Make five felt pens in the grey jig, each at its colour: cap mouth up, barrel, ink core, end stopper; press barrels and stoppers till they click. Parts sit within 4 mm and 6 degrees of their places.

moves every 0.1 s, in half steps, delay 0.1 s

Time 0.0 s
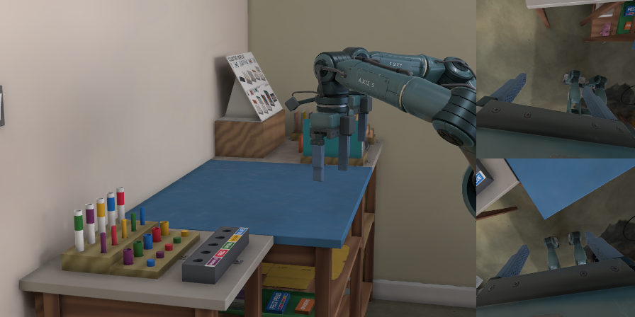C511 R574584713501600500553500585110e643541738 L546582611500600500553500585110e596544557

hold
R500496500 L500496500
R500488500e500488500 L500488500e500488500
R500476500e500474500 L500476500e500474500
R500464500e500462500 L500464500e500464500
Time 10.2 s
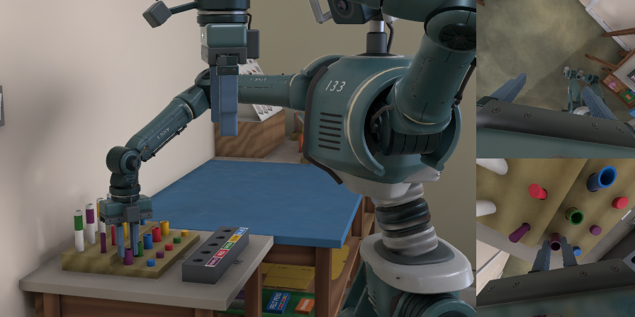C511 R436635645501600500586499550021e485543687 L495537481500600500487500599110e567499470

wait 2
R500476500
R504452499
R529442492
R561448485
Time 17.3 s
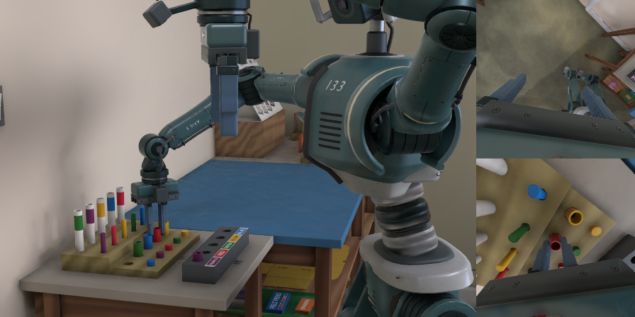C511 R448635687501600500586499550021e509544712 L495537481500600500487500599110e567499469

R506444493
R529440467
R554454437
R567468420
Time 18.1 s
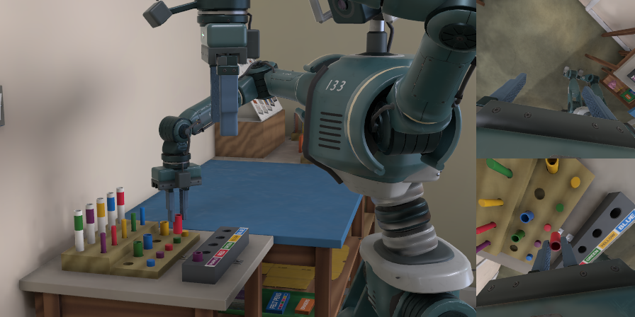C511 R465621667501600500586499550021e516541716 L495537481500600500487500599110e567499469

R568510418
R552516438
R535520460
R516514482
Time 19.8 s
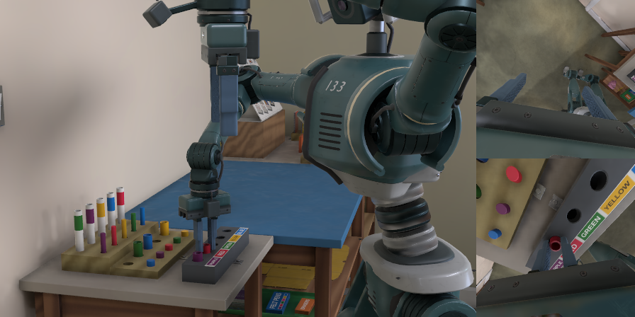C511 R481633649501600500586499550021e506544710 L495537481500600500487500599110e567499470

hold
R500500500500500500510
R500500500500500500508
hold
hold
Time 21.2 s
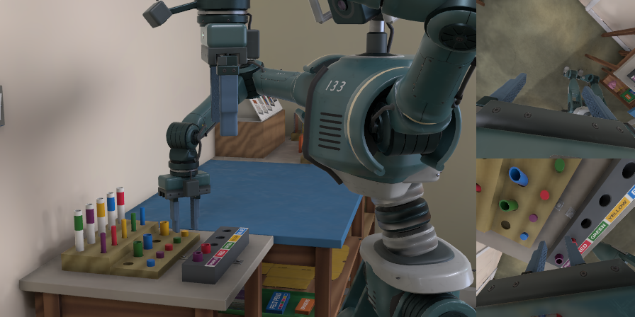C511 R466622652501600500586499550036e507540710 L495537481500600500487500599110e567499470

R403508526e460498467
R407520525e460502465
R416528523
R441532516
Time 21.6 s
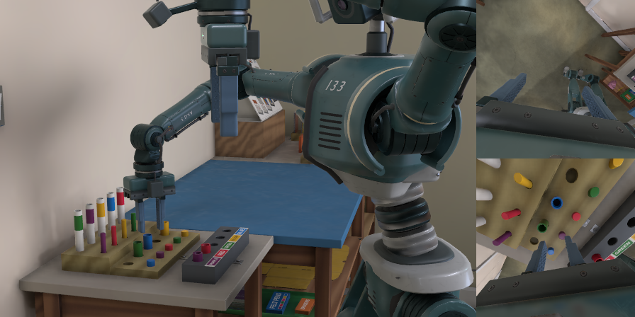C511 R446625658502600500586499550036e499540704 L495538481500600500487500599110e567499469

R471530508
R491520503
R498506501
hold
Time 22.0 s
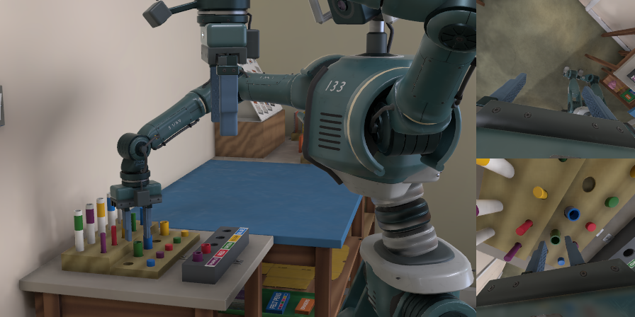C511 R440630659502600500586499550036e494543699 L495537481500600500487500599110e567500470

hold
hold
R499516502
R499532502
R500530500
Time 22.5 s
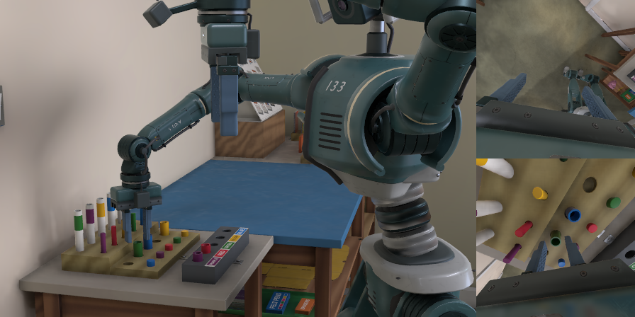C511 R440632659501600500586499550036e494543699 L495537481500600500487500599110e567500470

R499516498500500500479
R500504500
hold
R500498500
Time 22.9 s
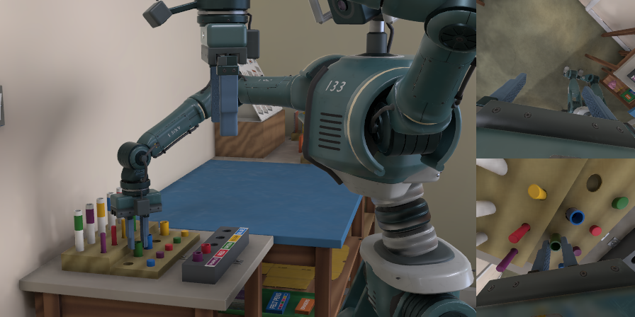C511 R440635659501600500587499550022e493545698 L495537481500600500487500599110e567500470

R500498500
R500498500500500500491
hold
R500496500
R500476500
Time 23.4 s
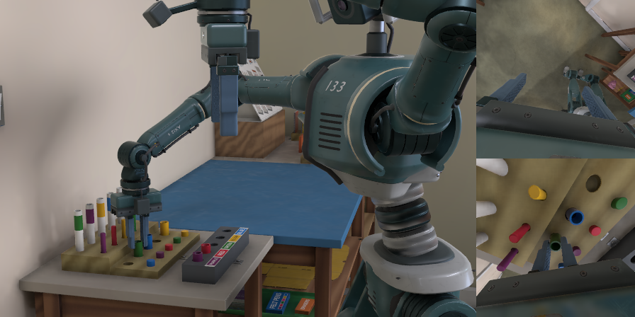C511 R440635659501600500587499550021e493545698 L495537481500600500487500599110e567500470

R506454500
R537450501
R572460504
R593472509
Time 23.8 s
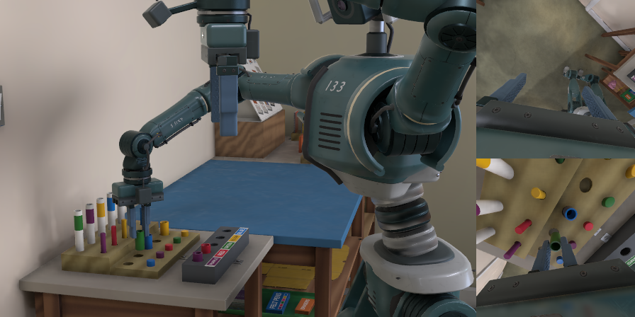C511 R443627659501600500587499550021e497542702 L495538481500600500487500599110e567500470

R600480509e564492550
R600488507e564496544
R600492507e569502543
R600498507500502500500
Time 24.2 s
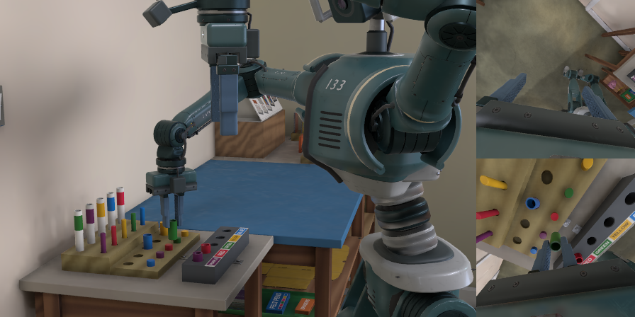C511 R463622661501600500586499550021e510540712 L495537481500600500487500599110e567499469

R592502506
R570512504
R541516502
R518512501
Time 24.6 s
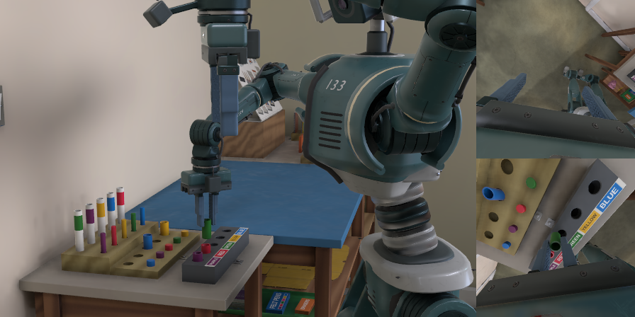C511 R482623662500600500587500549021e524543719 L495537481500600500487500599110e567499469

hold
hold
R500500500
R500502500
R500508500
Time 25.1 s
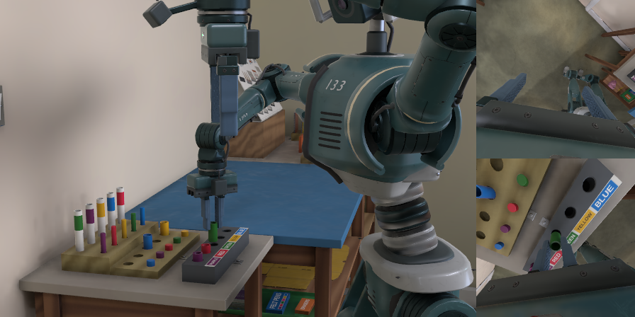C511 R484624662501600500587499549021e525543720 L495537481500600500487500599110e567499469

R500516500
R500530500
R500540500
R500534500
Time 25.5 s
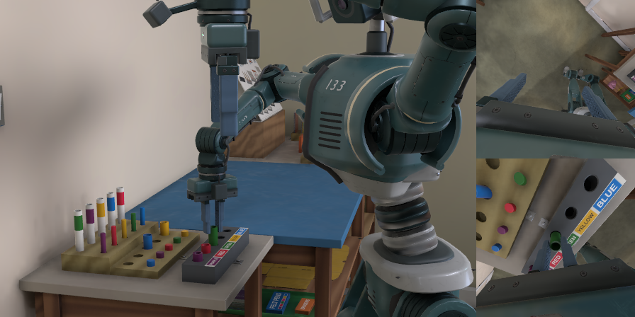C511 R484628662501600500587499549021e524544719 L495537481500600500487500599110e567499469

R500522500e495510496
R500512500e502510501
R500504500
hold
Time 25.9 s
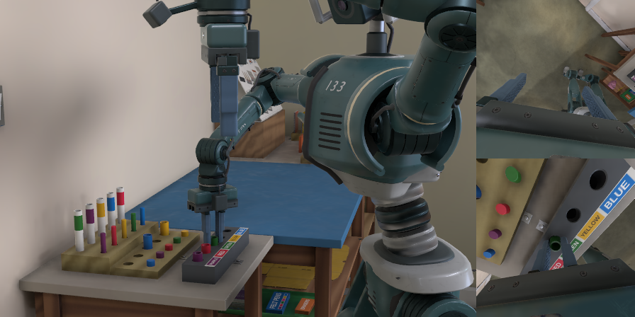C511 R485633662501600500587499549021e522546719 L495538481500600500487500599110e567500470

hold
R500500500500500500510
R500500500500500500508
hold
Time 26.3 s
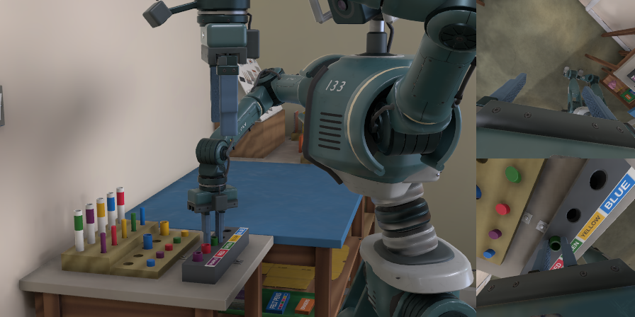C511 R485633662501600500587499549025e522546719 L495537481500600500487500599110e567499470

hold
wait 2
R498472501500500500507
R491448508
R468454537
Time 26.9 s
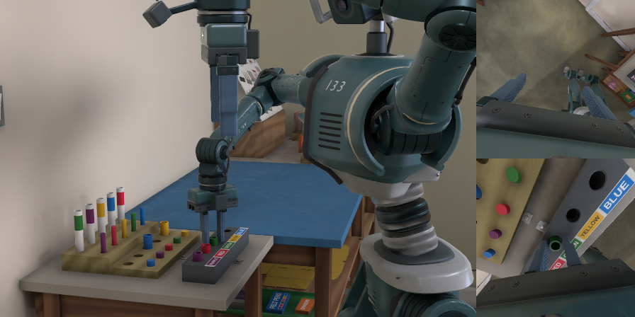C511 R484631663501600500587499549033e523546719 L495538481500600500487500599110e567499469

R445474567
R431490584
R428498587
R426502587
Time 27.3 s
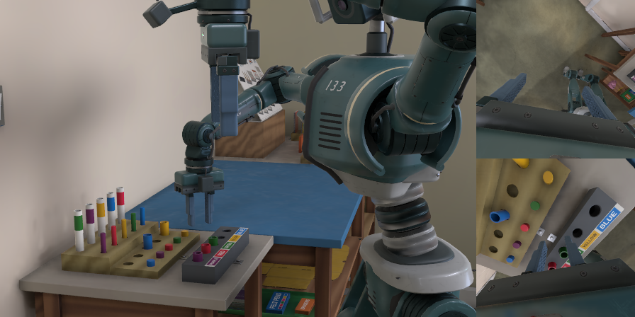C511 R474624674501600500587499549036e528545721 L495537481500600500487500599110e567499469

R427506585
R429510583
R436516577
R451520561e464498487
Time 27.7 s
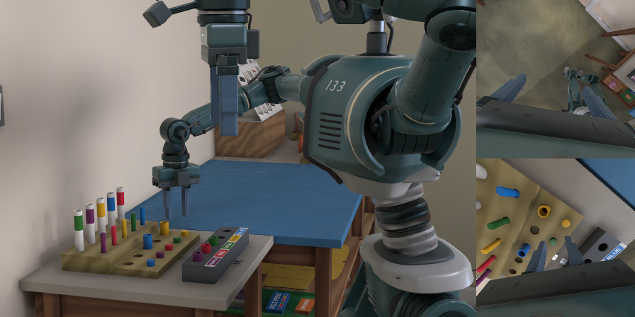C511 R459626692501600499587499549036e524545719 L495537481500600500487500599110e567499469

R468522538
R485514516
R496506505
hold
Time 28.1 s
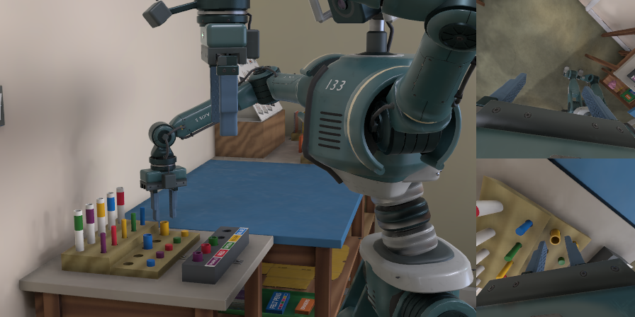C511 R452630701501600499587499549036e518545717 L495538481500600500487500599110e567499469

hold
R500518500
R500532500
R502530499
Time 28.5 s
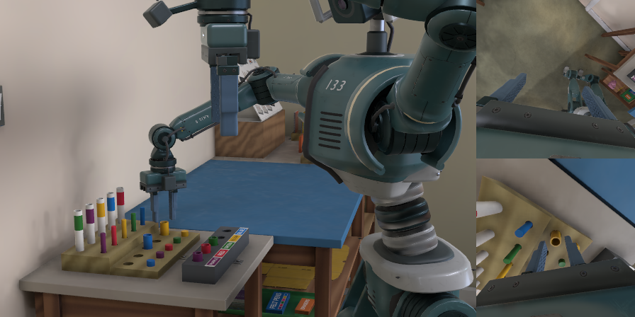C511 R452632701501600500587499549036e518545717 L495537481500600500487500599110e567499469

R501516498500498500479
hold
R500500500500500500500
hold
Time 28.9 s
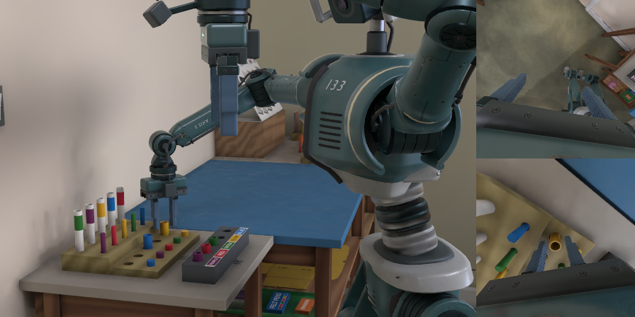C511 R452635701501600500587499550036e516546716 L495537481500600500487500599110e567499469

hold
hold
hold
hold
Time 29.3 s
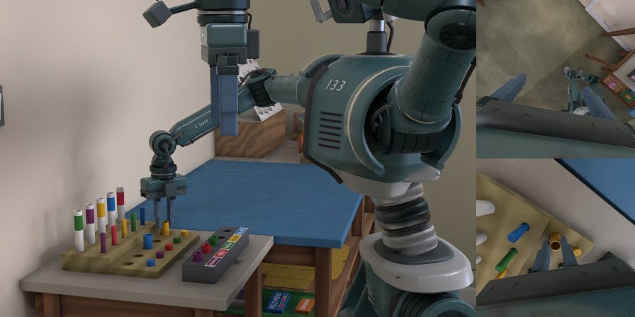C511 R452635701501600500587499550021e517546716 L495537481500600500487500599110e567499469

hold
R500474500500500500491
R505452497
R529448479
R560460459
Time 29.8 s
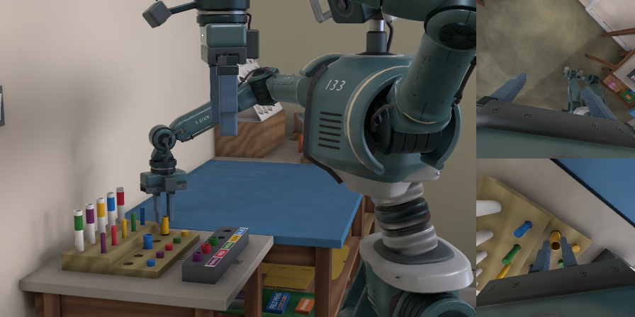C511 R452630701501600500587500550021e519545717 L495537481500600500487500599110e567499469

R576472447
R583480445
R583488443
R583492443
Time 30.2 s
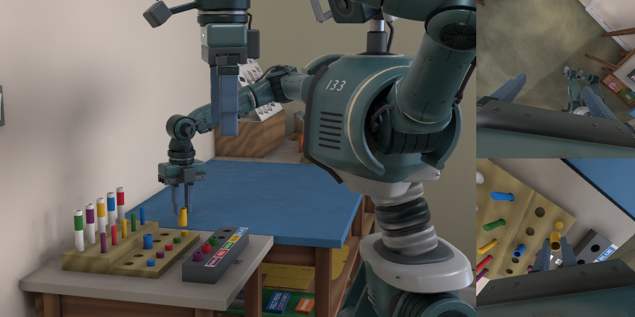C511 R466623691500600500587500550021e530545722 L495537481500600500487500599110e567499469

R581498445
R578502448
R557510461
R534516477
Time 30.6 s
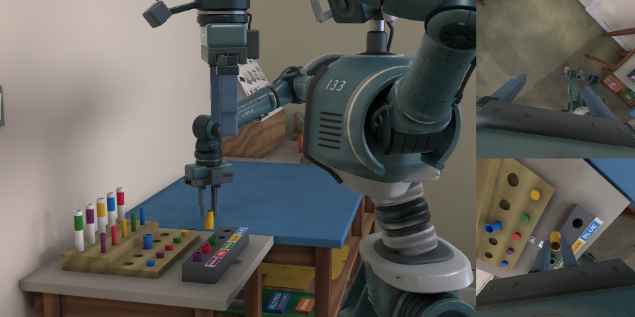C511 R484622680500600500587500550021e540545724 L495537481500600500487500599110e567499469

R515514490
hold
hold
hold
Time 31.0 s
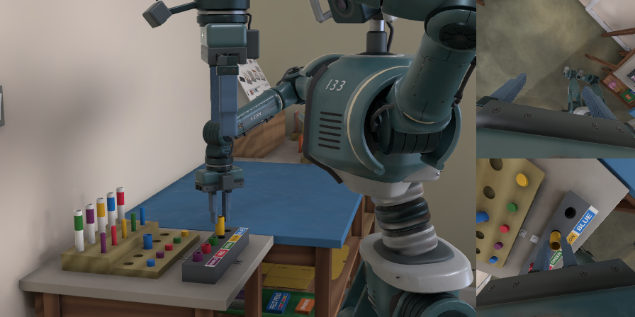C511 R488624677501600500587499550021e541546724 L495537481500600500487500599110e567499469

R498506499
R501516498
R501530498
R500540500
R500536500
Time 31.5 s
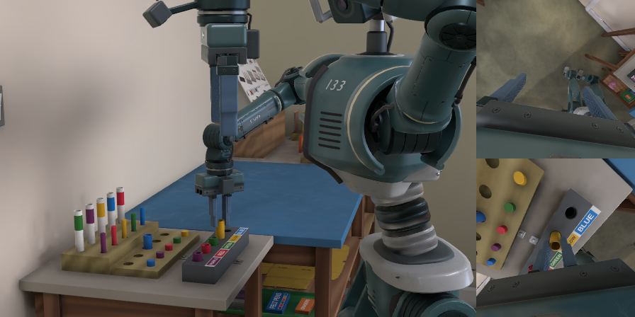C511 R488628676501600500587499550021e539546723 L495537481500600500487500599110e567499469

R500524500
R501510498
R500504500
hold
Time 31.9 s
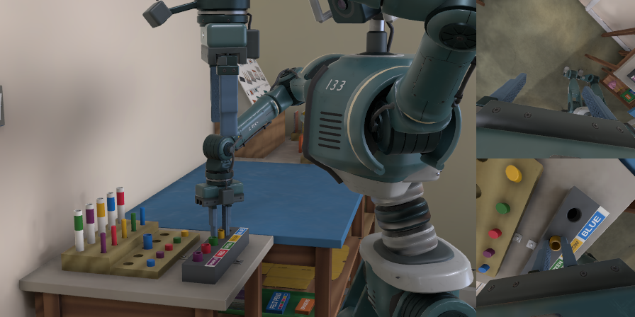C511 R488633676501600500587499550021e537546723 L495537481500600500487500599110e567499469

hold
R500500500500500500510
R500500500500500500508
hold
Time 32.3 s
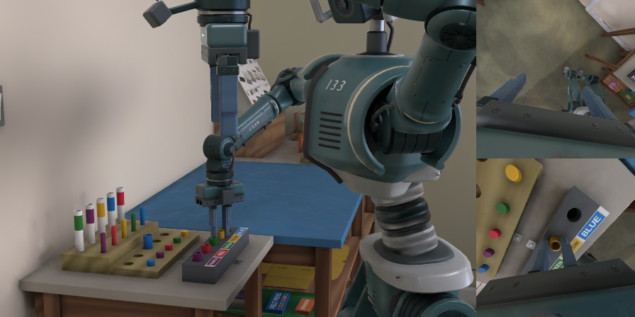C511 R488633676501600500587499550025e537546723 L495538481500600500487500599110e567499469

hold
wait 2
R500476500500500500507
R494454500
R461456497
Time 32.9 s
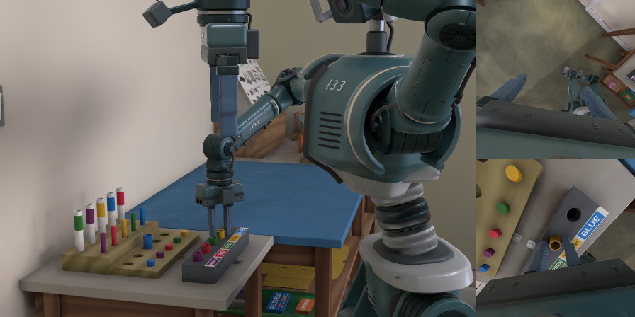C511 R488632676501600500587499550032e538546723 L495537481500600500487500599110e567499469

R424470496
R404486494e416490479 Le499500502
R400494493
R397498495
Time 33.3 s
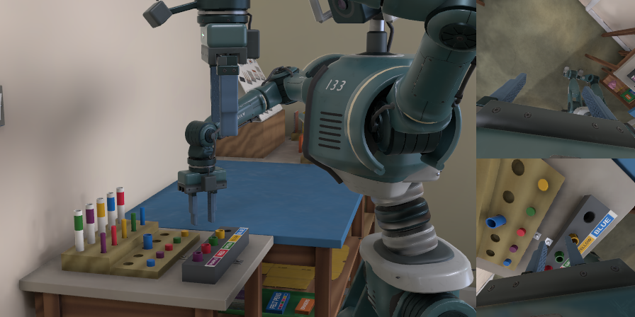C511 R475625675501600500587499550036e529545721 L495538481500600500487500599110e567499470

R400506491
R404512493
R410516494
R435520495
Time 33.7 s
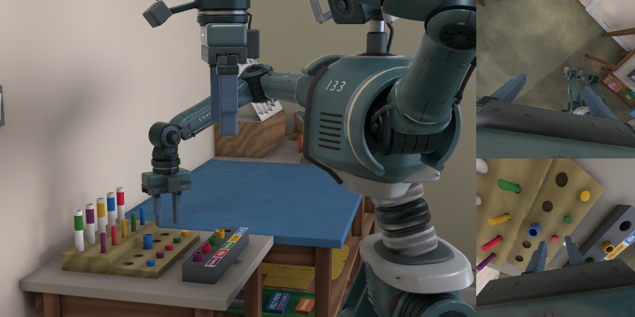C511 R454626674501600500587499550036e511543713 L495537481500600500487500599110e567499470

R461522497
R484514499
R496504501
hold
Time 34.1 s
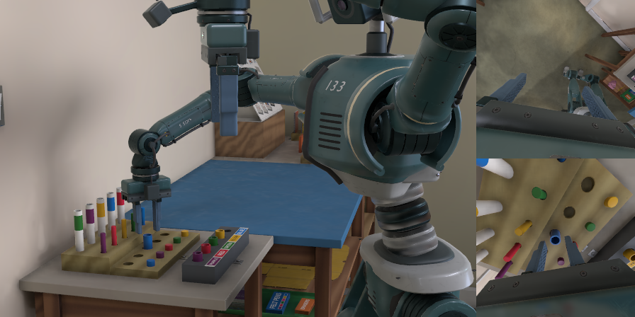C511 R444630673501600500587499550036e503545708 L495537481500600500487500599110e567499470

hold
hold
hold
R500518500
R499532502
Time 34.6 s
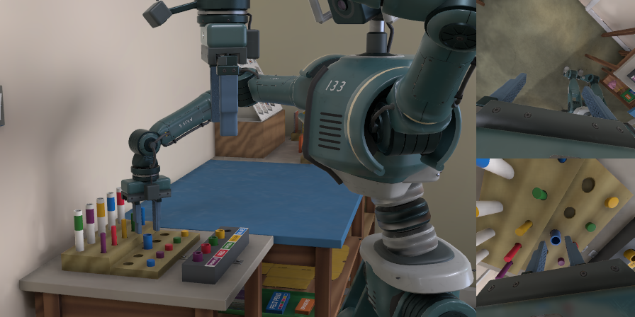C511 R444630673501600500587499550036e503545708 L495537481500600500487500599110e567499470

R501530502
R500516500500500500479
hold
R500500500
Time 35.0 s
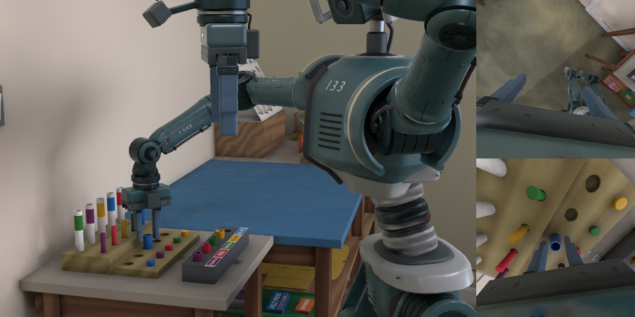C511 R444635674501600500587499550028e502547707 L495537481500600500487500599110e567499470

R500498500
hold
hold
R500500500500500500491
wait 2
R502472501e505482506
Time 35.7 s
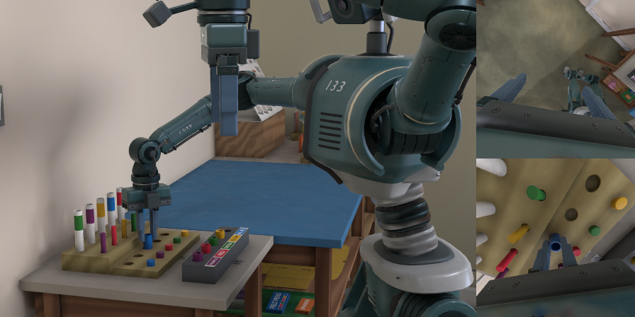C511 R444635674501600500587499550021e502547707 L495537481500600500487500599110e567499470

R510444503
R542440514
R577454529
R599468538
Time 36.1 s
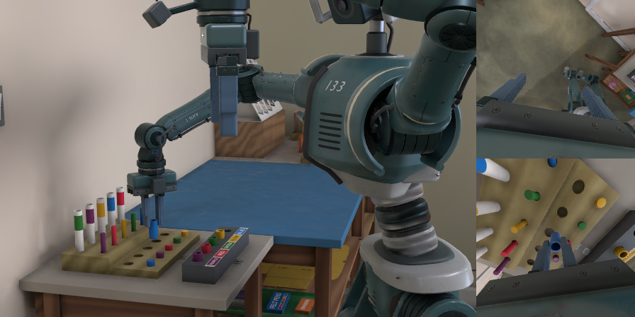C511 R450625676501600500587499550021e507543710 L495538480500600500487500599110e567499470

R606480537
R606490537
R606498537
R608504538
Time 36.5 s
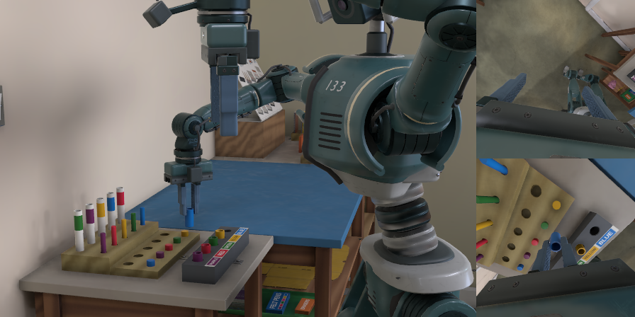C511 R472621684500600500587500550021e529544721 L495538481500600500487500599110e567499470

R602510536
R576516526e587518503
R547518516e551514498
R521514508
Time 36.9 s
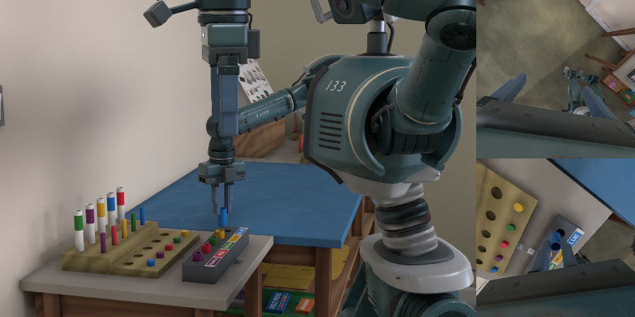C511 R490623690500600500587500550021e552548724 L495537481500600500487500599110e567499470

hold
hold
hold
R500506500
R501516498
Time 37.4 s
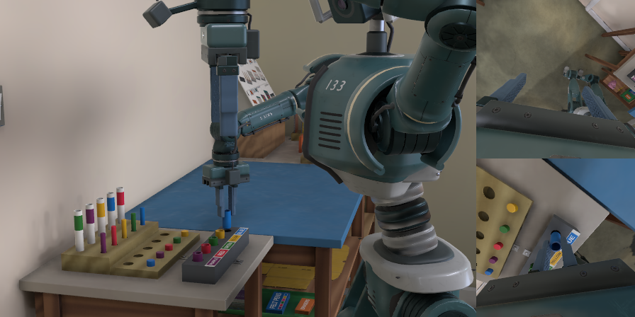C511 R492625691501600500587499550021e555548724 L495538481500600500487500599110e567499470

R501530498
R500540500
R500536500
R500524500
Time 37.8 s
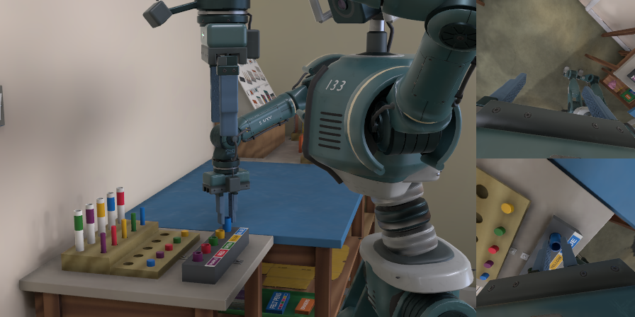C511 R492630690501600500587499550021e552548724 L495537481500600500487500599110e567499470

R500510500
hold
hold
R500500500500500500510
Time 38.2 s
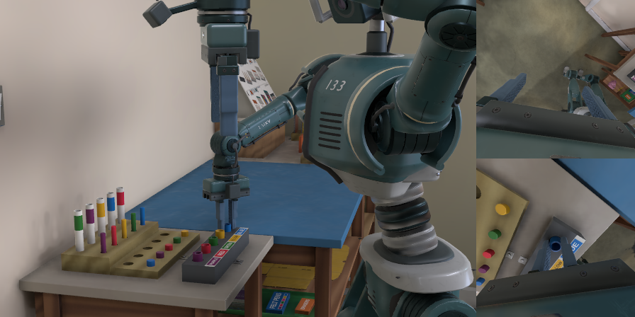C511 R492633691501600500587499550021e551547724 L495537481500600500487500599110e567499470

R500500500500500500508
hold
hold
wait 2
R498472499500500500504
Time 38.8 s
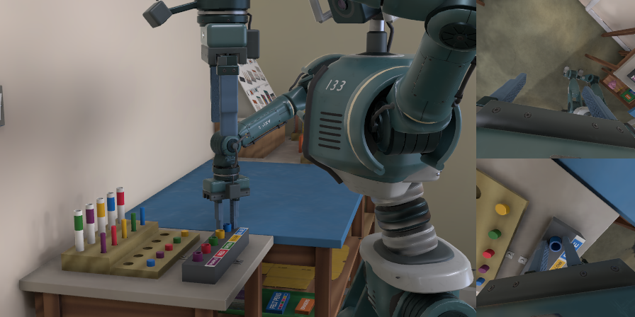C511 R492633691501600500587499550029e551547724 L495537481500600500487500599110e567499470

R492444498
R462432489
R427436478
R406448472
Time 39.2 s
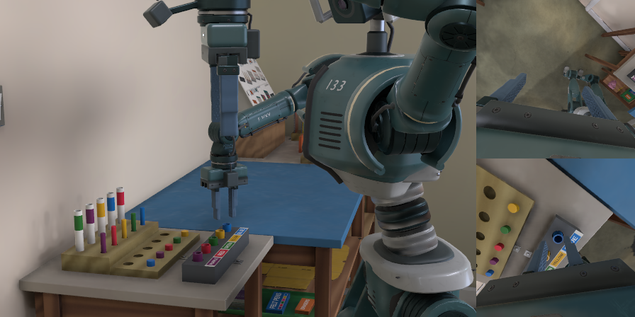C511 R489624690501600500587500550033e551547724 L495537481500600500487500599110e567499470

R398456470
R396462469
R394468469
R394472469e399476460
